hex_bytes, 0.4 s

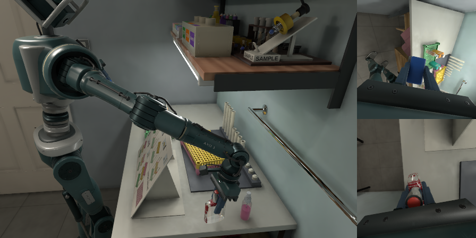R 129 605 565, -25 97 -7, -26 0 96, 25. L -450 404 1377, 57 82 -8, 81 -58 -12, 35. Base. Camera 670, 0 44 90, 100 0 0

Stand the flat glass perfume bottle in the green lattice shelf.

80788067C7E181C85CD05800800800800800800FFF800800800
